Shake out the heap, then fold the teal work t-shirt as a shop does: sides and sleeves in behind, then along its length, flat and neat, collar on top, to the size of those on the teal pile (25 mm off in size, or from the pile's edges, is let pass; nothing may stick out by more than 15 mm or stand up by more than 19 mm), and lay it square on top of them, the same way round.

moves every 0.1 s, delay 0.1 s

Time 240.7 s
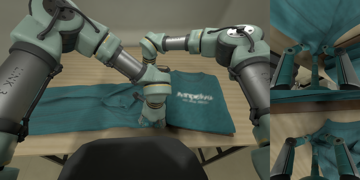C551 R515632365500600500433500426024t500482647i518510647m480511647e568550323 L517632309504600500521499598026t500520647i520488646m483490647e458532316 E497550

Rt500506500i495497500m504498500 Lt500495500m505503500
Rt500506500i495497500m504498500 Lt500494500i502499501m505503500
Rt500506499i494497499m504498500 Lt500494500m505503500
Rt500506499i494497499m505497500 Lt500494499i502499500m505503499
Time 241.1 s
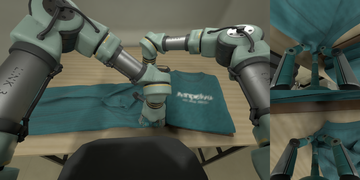C551 R515632365500600500433500426013t500489647i513507647m483510647e568550323 L517632309504600500521499598017t500513647i520488646m488493647e458532316 E497550

Rt500506500i494497499m505497500 Lt500494499m505503499
Rt500505500i495497500m505497500 Lt500495500m505503500
Rt500506499i494496499m506497499 Lt500496500m504502500
Rt500503499i497497499m503498499 Lt500494500i502499501m505503500
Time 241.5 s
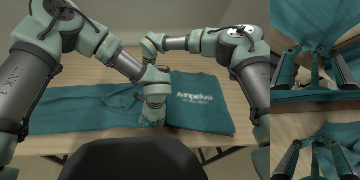C551 R515632365500600500433500426008t500492648i510507649m486508648e568550323 L517632309505600500521499598012t500509648i520488646m491495648e458533316 E497550

Rt500516491i481488487m518490489 Lt500493499m507504499
Rt500528482i468480473m531482476 Lt500494499m503502498
Rt500535473i460476459m538478464 Lt500484491i485509494m519513487
Lt500473481i471518482m533521471
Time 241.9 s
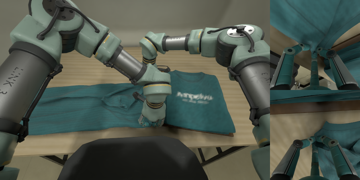C551 R515632365500600500433500426003t500494647i509507648m490506646e568550323 L517632309505600500521499598009t500506648i518489645m493492648e458533316 E497550

Rm536479465 Lt500466472i464522471m540527457
Lt500467473i471516476
Li472516477
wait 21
R499496499500499500500 L499497498500501500500
R499493499 L500493498500502500500
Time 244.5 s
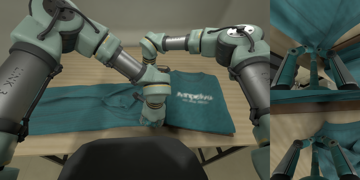C551 R515632364500600500433500426003t500494647i508507647m490506646e567550323 L517632309505600500521499598001t500505647i511494642m495492648e457533316 E497550

R500489499500498500500 L500489498
R500486499500497500500 L500486498500503500500
R500484499500497500500 L500484497501503500500
R500483500500496500500 L500484497501504500500
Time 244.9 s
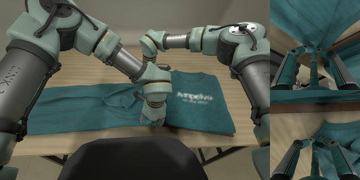C551 R515629364500600500434500425003t500494647i508507647m490506646e568549323 L517629309505600500523499597001t500505647i511494642m495492648e457531315 E497550

R501482500500496500500 L501483497500504500500
R501482500500496500500 L501483497500504500500
R502482500500496500500 L502483497500504500500
R503483501 L502483496500504499500
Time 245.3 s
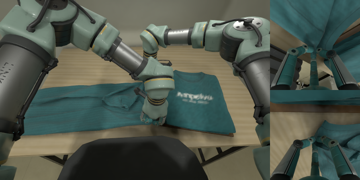C551 R515624365500600500438500422003t500494647i508507647m490506646e568545322 L518624308505600500528499596001t500505647i511494642m495492648e457527314 E497550

R504484501500497500500 L503484496
R505485501500497500500 L503485496500503500500
R505486501501496500500 L504486497500503500500
R505487501 L504487497500503500500
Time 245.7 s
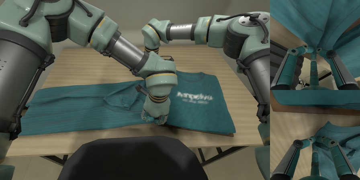C551 R517619365500600500441500420003t500494647i508507647m490506646e570542322 L519619307505600500531498595001t500505647i510494642m495492648e457524314 E497550

hold
hold
R500497499
hold
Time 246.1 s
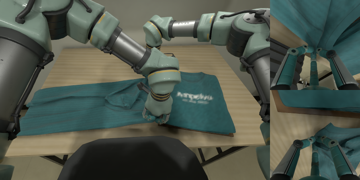C551 R518617366500600500442500419003t500494647i508507647m490506646e570541322 L520617307505600500533499594001t500505647i510494642m495492648e457523313 E497550

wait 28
R495493498501498500500 L495493498501502500500
R490487498503495500500 L490488498501504500500
R484482498504493500500 L485482497501506500500
R481479497505492500500 L482480497500506501500
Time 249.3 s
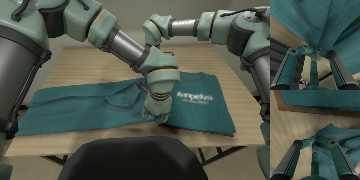C551 R516615366500600502445502417003t500494647i508507647m490506646e570539321 L518615307505600500535498593001t500505647i510494642m495492648e454521313 E497550

R479479497505492500500 L481478497500507501500
R479477497506492501500 L480477497500507501500
R479476498506491501500 L479476497500508501500
R478476497506491501500 L477476497500508501500
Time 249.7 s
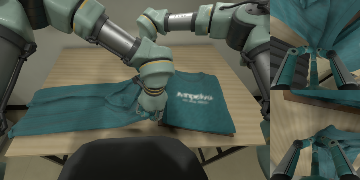C551 R510609365499600507451506413002t500494647i508507647m490506646e568536321 L513609306504600500541498591001t500505647i510494642m495492648e450517312 E497550

R476475497507490501500 L476475496500508501500
R475475497507490501500 L476475496500509501500
R474474497507490501500 L475474496500510501500
R474474497508490501500i462475461 L474474496500510502500
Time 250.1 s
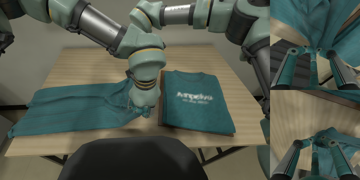C551 R502601365497599515461512409002t500494647i508507647m490506646e564530321 L505601306503600500550498586001t500505647i510494642m495492648e441510309 E497550

R473473496508490501500 L473474496500511502500
R473474496508490500500 L473474497500511502500
R473473496508490500500 L473474496500511502500
R472474496508490501500 L473474497500511502500
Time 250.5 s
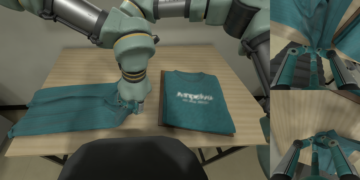C551 R495595365494598521470519406002t500494647i507507647m490506646e561527320 L498595305502600500559499581001t500505647i510494642m495492648e435506306 E497550

R473474496508490501500 L473474496500511502500
R473474496508490501500 L473474496500511501500
R474474496508491500500 L474474496500511501500
R474474497508491499500 L474475496500510501500e472488482
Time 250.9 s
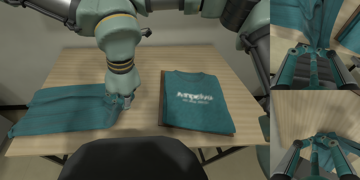C551 R487587364491595528480526406002t500494647i507507647m490506646e557522319 L490587305500600500568500574001t500505647i510494642m495491648e426501301 E497550

R475475497508491499500 L475475497500510501500e473488481
R476476497507491499500 L475476497500510500500e473490481
R477476497507492499500 L477476497500510500500
R478477497507492499500 L478477497500509500500
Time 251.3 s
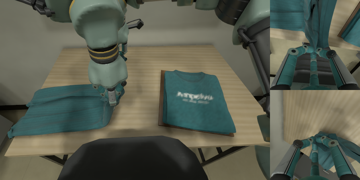C551 R478579364489593536490535407002t500494647i507508647m490506646e550517317 L481579304500600500576500565001t500505647i510494642m495491648e415496294 E497550

R479478497507493499500 L479478496500509500500
R480479497507493499500 L480480496500508501500
R481481497506493499500 L481481497500508501500
R483482497505493499500 L483482497499507501500
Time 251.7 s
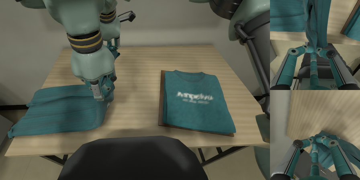C551 R472573363488591540497540409002t500494647i507508647m490506646e546514316 L475573304500600500581500559001t500505647i510494642m495492648e410495290 E497550

R489487498 L488486498499505500500
R494492499
R498496499502499500500 L498496498500502500500
hold
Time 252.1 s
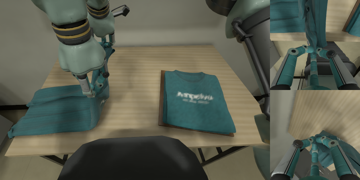C551 R469570363487589543502543410002t500494647i507508647m490506646e543512314 L471570303500600499584500555001t500505647i510494642m495492648e406494287 E497550

hold
L502499498
hold
hold
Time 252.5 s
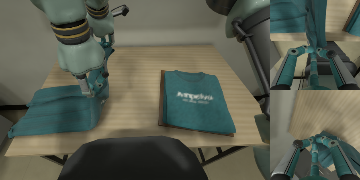C551 R468569363486589544502544410002t500494647i507508647m490506646e543512314 L471569303500600500584500554001t500505647i510494642m495492648e405494286 E497550

hold
R502499500
hold
hold
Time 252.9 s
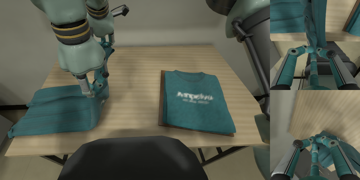C551 R468569363486589544502544410002t500494647i507508647m490506646e543512314 L471569303500600500584500554001t500505647i510494642m495492648e405494286 E497550

hold
hold
hold
hold
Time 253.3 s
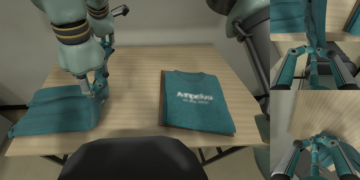C551 R468569363486589544502544410002t500494647i507508647m490506646e543512314 L471569303500600500584500554001t500505647i510494642m495492648e405494286 E497550

hold
hold
hold
hold
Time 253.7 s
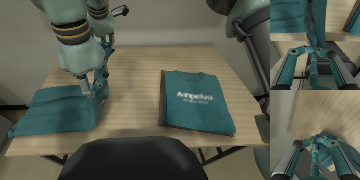C551 R468569363486589544502544410002t500494647i507508647m490506646e543512314 L471569303500600500584500554001t500505647i510494642m495492648e405494286 E497550

hold
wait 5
R503498500 L503499499 B500501500
R504498500 L504499499 B500503500
R506498500 L506499499 B500504500
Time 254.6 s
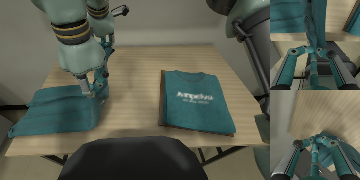C551 R469569363486589544502544410002t500494647i507508647m490506646e543512314 L471569303500600500584500554001t500505647i510494642m495492648e405494286 E497550

R507499499 L506499499 B500505500
R508499499 L508499499 B500506500
R511499500 L511499499 B500508500
R512499500 L512499499 B500509500
